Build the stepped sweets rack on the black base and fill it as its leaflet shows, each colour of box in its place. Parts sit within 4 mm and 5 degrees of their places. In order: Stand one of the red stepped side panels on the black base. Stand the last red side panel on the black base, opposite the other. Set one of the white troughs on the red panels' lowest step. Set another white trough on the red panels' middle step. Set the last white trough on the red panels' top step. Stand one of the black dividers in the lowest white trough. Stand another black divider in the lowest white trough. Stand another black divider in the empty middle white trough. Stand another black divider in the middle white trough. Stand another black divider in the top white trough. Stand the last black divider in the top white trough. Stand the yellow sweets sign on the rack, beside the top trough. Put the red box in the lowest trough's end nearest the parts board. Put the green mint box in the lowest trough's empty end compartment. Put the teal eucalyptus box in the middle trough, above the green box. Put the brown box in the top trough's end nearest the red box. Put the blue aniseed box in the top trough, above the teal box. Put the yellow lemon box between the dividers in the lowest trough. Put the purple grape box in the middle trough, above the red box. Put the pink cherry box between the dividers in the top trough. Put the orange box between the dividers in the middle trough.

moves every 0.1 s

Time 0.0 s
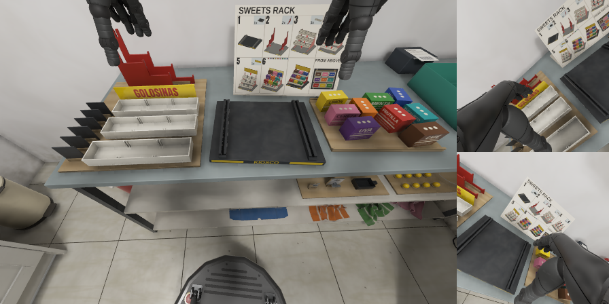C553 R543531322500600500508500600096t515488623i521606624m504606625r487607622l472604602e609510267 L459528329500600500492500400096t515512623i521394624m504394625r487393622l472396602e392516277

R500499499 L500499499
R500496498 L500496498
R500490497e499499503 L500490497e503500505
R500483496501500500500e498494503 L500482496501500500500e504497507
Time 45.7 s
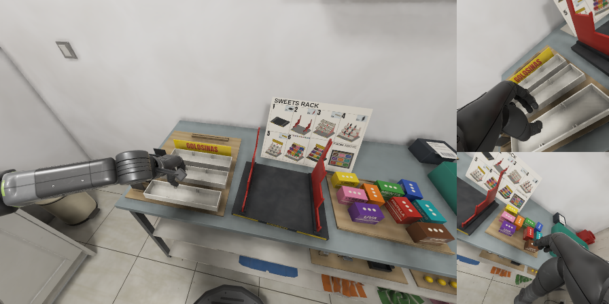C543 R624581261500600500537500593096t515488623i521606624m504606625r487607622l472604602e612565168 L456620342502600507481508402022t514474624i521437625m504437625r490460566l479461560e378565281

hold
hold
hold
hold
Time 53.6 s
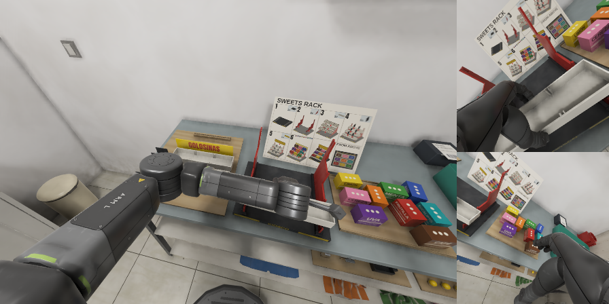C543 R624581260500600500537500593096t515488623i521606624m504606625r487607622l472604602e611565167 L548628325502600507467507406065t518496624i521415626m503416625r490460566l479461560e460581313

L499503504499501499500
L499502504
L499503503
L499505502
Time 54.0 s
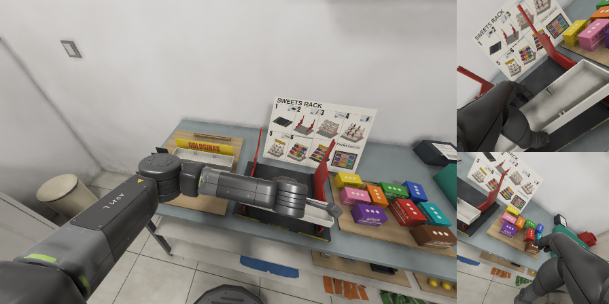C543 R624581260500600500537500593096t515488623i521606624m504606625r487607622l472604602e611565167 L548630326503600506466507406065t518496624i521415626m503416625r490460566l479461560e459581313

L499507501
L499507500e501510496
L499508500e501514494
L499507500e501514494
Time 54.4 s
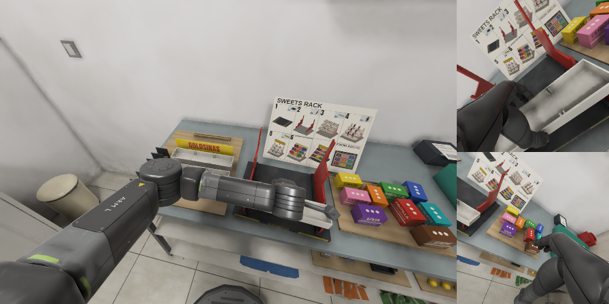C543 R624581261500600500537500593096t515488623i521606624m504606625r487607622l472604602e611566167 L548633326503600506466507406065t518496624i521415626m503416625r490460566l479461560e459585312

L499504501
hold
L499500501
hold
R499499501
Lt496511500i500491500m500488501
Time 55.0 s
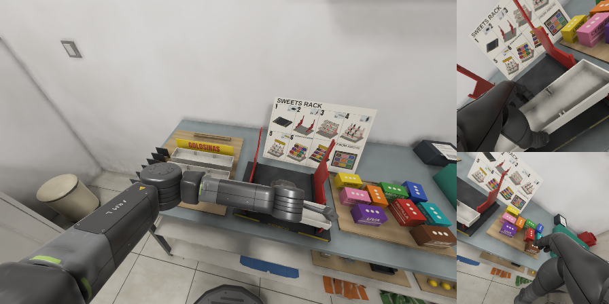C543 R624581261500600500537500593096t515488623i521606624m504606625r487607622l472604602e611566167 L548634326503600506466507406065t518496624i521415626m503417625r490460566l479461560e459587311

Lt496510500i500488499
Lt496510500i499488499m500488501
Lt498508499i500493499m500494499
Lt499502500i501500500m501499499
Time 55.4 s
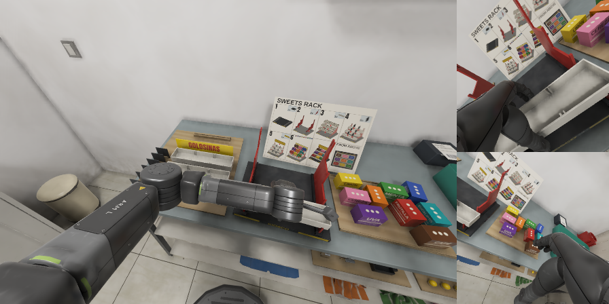C543 R624581260500600500537500593096t515488623i521606624m504606625r487607622l472604602e611566167 L548634326503600506466507406090t514508624i520403626m503404626r490460566l479461560e459587311

Lt500498500m501501499
Lm501502500
Lt500497500i500501500
hold
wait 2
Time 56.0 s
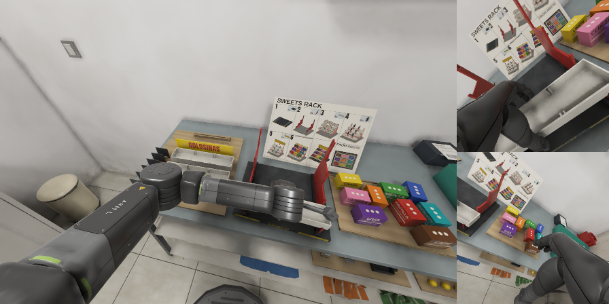C543 R624581260500600500537500593096t515488623i521606624m504606625r487607622l472604602e611566167 L548634326503600506466507406085t514505624i521405626m504405626r490460566l479461560e459587311

L499489501t501497501i503501500m502500500
L499476501t501495501i502500500m502502500r500500499l500499499
L496460503t501486502i501505501m502506500r500500498l501499498
L490455505t501499500i500499500m501500500r499500500l501500500
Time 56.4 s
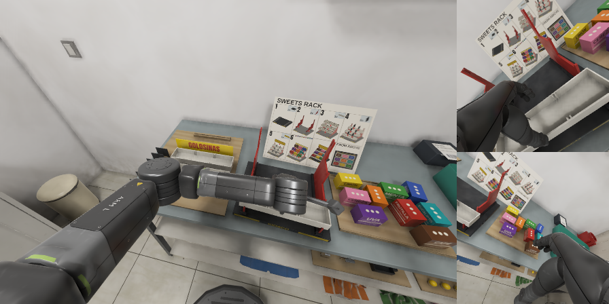C543 R624581260500600500537500593096t515488623i521606624m504606625r487607622l472604602e611566167 L547624327503600506466507406073t515496626i523408626m506409626r490460565l479461559e459584312

L474464513500499500500t501492500i500504500m500504499r500500499l500500499e478480510
L459482521500498500500t500506499i501498499m500497500r500500501l500500501
L449498527500497500500t500498500i500501500m500501500r500499500l500499500
L448506527t500506499i500497499m500496500r500500501l500500501
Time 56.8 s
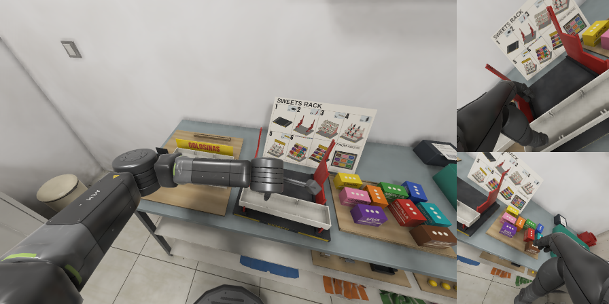C543 R624581261500600500537500593096t515488623i521606624m504606625r487607622l472604602e611566167 L532618334503600507468507405075t515497625i524407626m506408625r490460566l479460559e446579315

L449510526500498500500t500503499m500498500e451501496
L450510526500497501500e453499494
L449510526e454499491
L448511526499497500500e454499488
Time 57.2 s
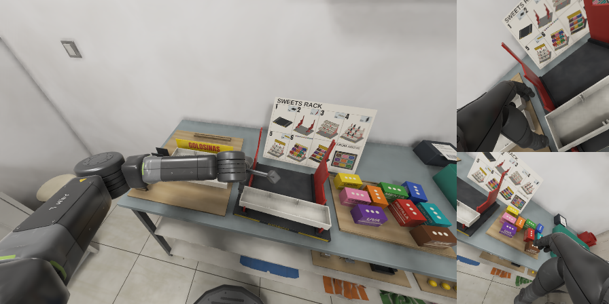C543 R624581260500600500537500593096t515488623i521606624m504606625r487607622l472604602e611566167 L512622344502600507471507404080t515500624i523406625m506406625r490460566l478461560e426579312

L449510526500497500500
L448511526500497500500
L449510526500498500500
L448511526500497500500
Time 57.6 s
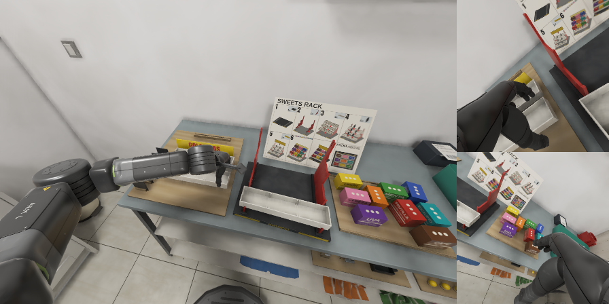C543 R624581261500600500537500593096t515488623i521606624m504606625r487607622l472604602e611566167 L492626354502600507475507404080t515501624i523406625m506406625r490460566l478461560e410579306

L449510526500497500500e467494483
L448511527500497500500e469493483
L450509526500498500500e473493483
L452511524500498500500e478496484
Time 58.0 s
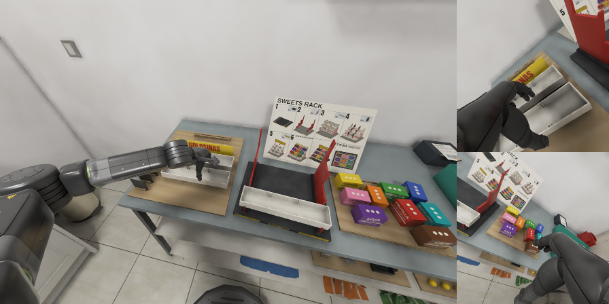C543 R624581260500600500537500593096t515488623i521606624m504606625r487607622l472604602e612566167 L472630363501600507478507403080t515501624i523406625m506406625r490460566l478461560e398577299

L462513519500498500500
L475516512
L489511506500499500500
hold
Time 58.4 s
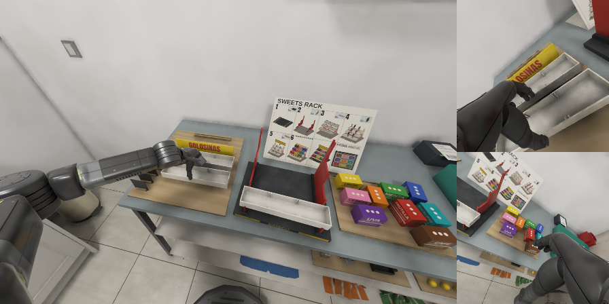C543 R624581260500600500537500593096t515488623i521606624m504606625r487607622l472604602e612566167 L463635367501600506480507402080t515501624i523406625m506406625r490460566l478461560e393577295

hold
L500500501
hold
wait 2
L500501501
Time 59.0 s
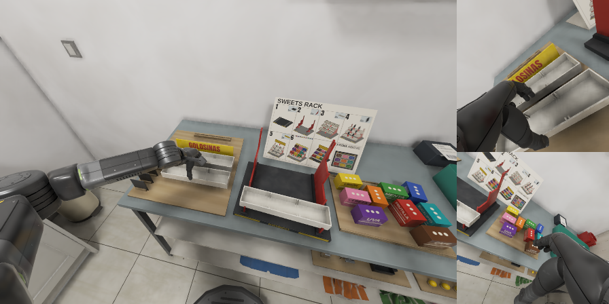C543 R624581260500600500537500593096t515488623i521606624m504606625r487607622l472604602e612566167 L463635367501600507480507402080t515501624i523406625m506406625r490460566l478461560e393577295

hold
hold
hold
L500507501
L500515501
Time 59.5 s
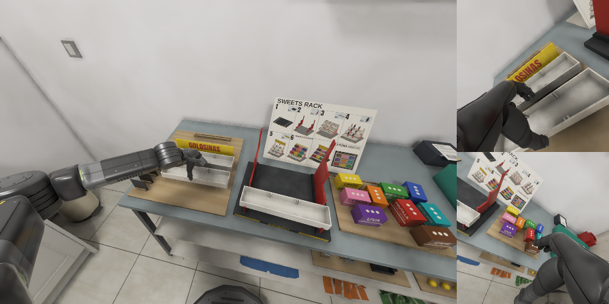C543 R624581261500600500537500593096t515488623i521606624m504606625r487607622l472604602e612566167 L464637367501600507480507402080t515501624i523406625m506406625r490460566l478461560e394578295

L500520501
L500518501
L499511501
L499505500
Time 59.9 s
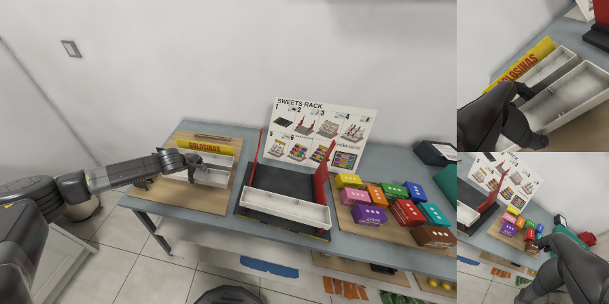C543 R624581260500600500537500593096t515488623i521606624m504606625r487607622l472604602e612566167 L464642367501600507480507402080t515501624i523406625m506406625r490460566l478461560e395581295

hold
hold
hold
Lt502486500i498512501m498511500
hold
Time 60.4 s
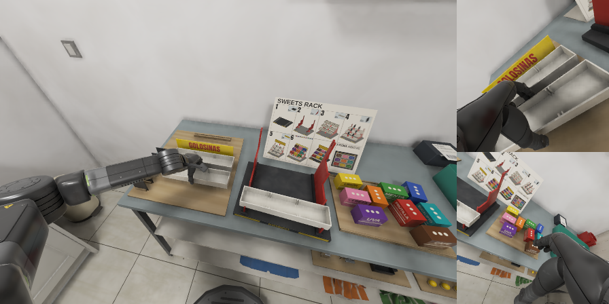C543 R624581260500600500537500593096t515488623i521606624m504606625r487607622l472604602e612566167 L464643367501600507480507402075t515498624i523408625m506408626r490460566l478461560e395581295

Lt502489500i498511500m498511500
Lt502489500i498511500m499511499
Lt502486499i498512499m499512498
Li499512499m500512498
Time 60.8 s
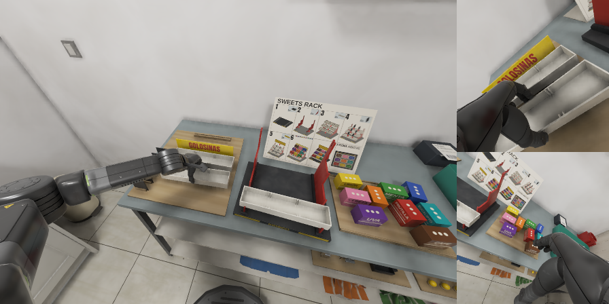C543 R624581260500600500537500593096t515488623i521606624m504606625r487607622l472604602e612566167 L464643367501600507480507402065t517496624i520415626m503416626r490460566l478461560e395581295

Lm500512498
Lt500483500i500509500m501512498
Lm502511498
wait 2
L500491501
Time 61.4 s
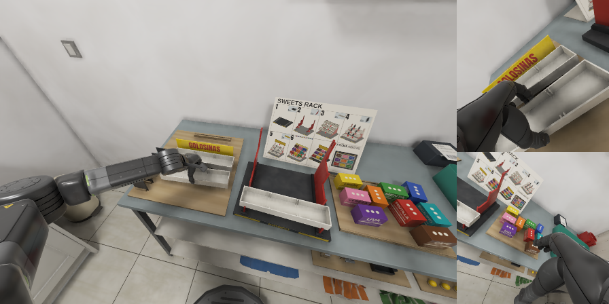C543 R624581260500600500537500593096t515488623i521606624m504606625r487607622l472604602e612566167 L464643367501600507480507402065t518498624i520417626m504418625r490460566l478461560e395581295

L500482501
L499476502
L499478501e496488501
L500485501e497491501
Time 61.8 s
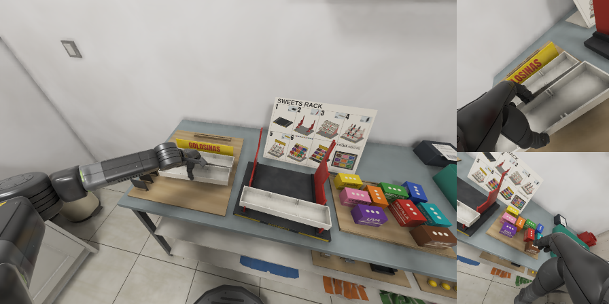C543 R624581260500600500537500593096t515488623i521606624m504606625r487607622l472604602e612566167 L464635367501600507480507402065t518498624i520417626m505418625r490460566l478461560e394578295

Le498495501
hold
hold
hold
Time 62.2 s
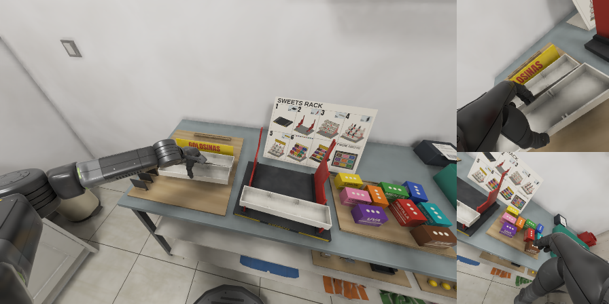C543 R624581260500600500537500593096t515488623i521606624m504606625r487607622l472604602e612566167 L464633367501600507480507402065t518498624i520417626m505418625r490460566l478461560e393577295

L498487497
L498473494
L501456490
L507449486500501500500
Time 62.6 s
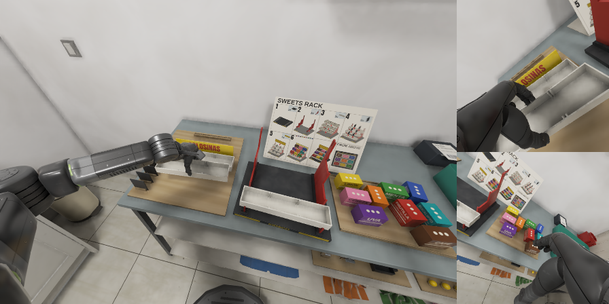C543 R624581260500600500537500593096t515488623i521606624m504606625r487607622l472604602e612566167 L464624365501600507480507402065t518498624i520417626m505418625r490460566l478461560e391573294

L521452483e503481508
L536461481499502500500e516485517
L550476482498503500500e529492525
L556488484498503500500e536499527
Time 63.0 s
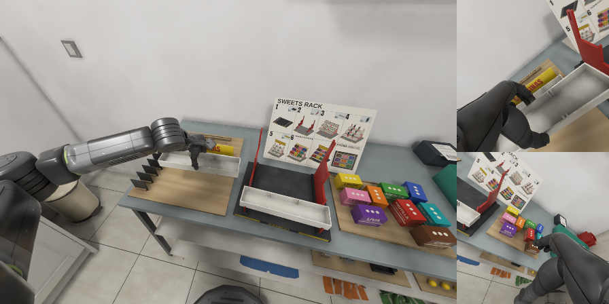C543 R624581261500600500537500593096t515488623i521606624m504606625r487607622l472604602e612566167 L476609358502600506478507403065t518498624i520417626m505418625r490460566l478461560e396568300

L559496485498503499500e542502527
L559496485499503499500e545502525
L559496485499503500500e548502523
L558497485499503500500e552500521
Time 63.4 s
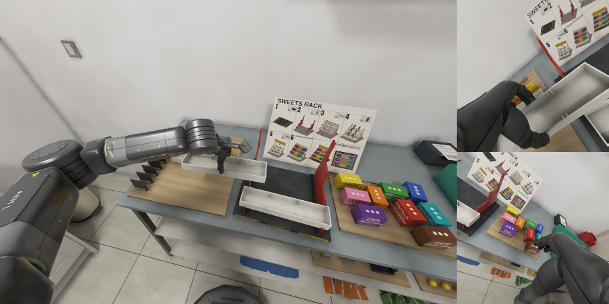C543 R624581260500600500537500593096t515488623i521606624m504606625r487607622l472604602e611566167 L499608352502600505474505404065t518498624i520417626m505418625r490460566l478461560e413569310

L559497485499503499500e552501517
L558497485499503499500e552501513
L559496485499503499500e556499510
L557497485499503500500e556497507
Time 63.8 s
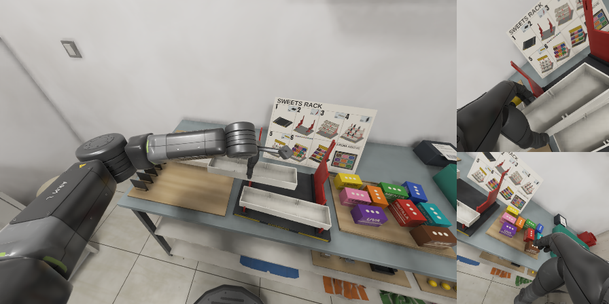C543 R624581260500600500537500593096t515488623i521606624m504606625r487607622l472604602e611566167 L523607346503600503470504405065t518498624i520417626m505418625r490460566l478461560e435569317

L557496485499503499500e556497503
L557498486499503499500e555498499
L552504492e551498496
L545513499500502499500e543492495
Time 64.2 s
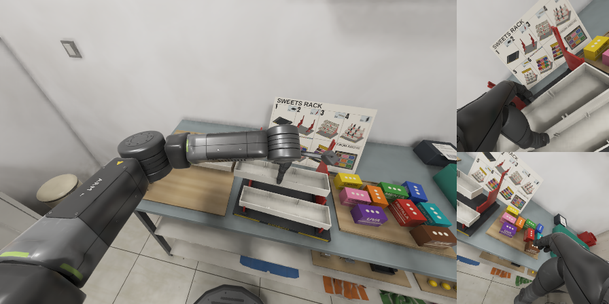C543 R624581260500600500537500593096t515488623i521606624m504606625r487607622l472604602e611566167 L546607341503600501466502406065t518498624i520417626m505418625r490460566l478461560e456567317

L529519508e528494496
L514519513
L502514511
hold
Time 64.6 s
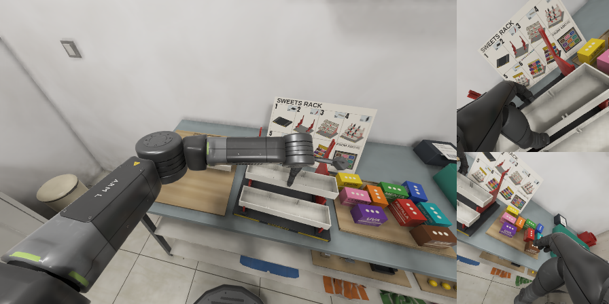C543 R623581260500600500537500593096t515488623i521606624m504606625r487607622l472604602e611565167 L554614344504600501465502406065t518498624i520417626m505418625r490460566l478461560e463567316

L498500502500500500500
hold
hold
L499500502
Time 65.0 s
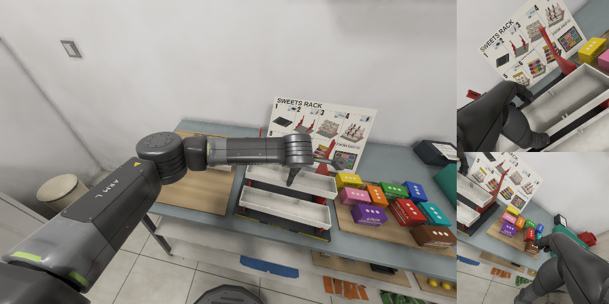C543 R624581260500600500537500593096t515488623i521606624m504606625r487607622l472604602e611566167 L554614344503600501465502406065t518498624i520417626m505418625r490460566l478461560e463567316

L499502504500499500500
L499504504
L500505502
L499506501
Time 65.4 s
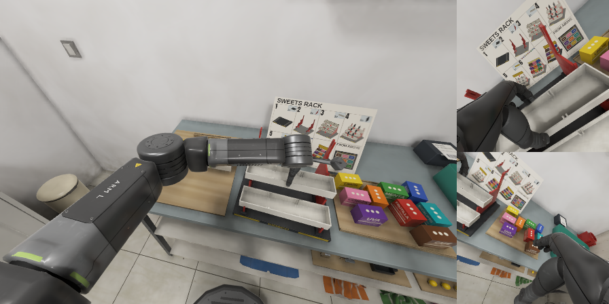C543 R624581260500600500537500593096t515488623i521606624m504606625r487607622l472604602e611565167 L554616345503600501466502406065t518498624i520417626m505418625r490460566l478461560e464568316

L499507501
L499508501
L499508500
hold
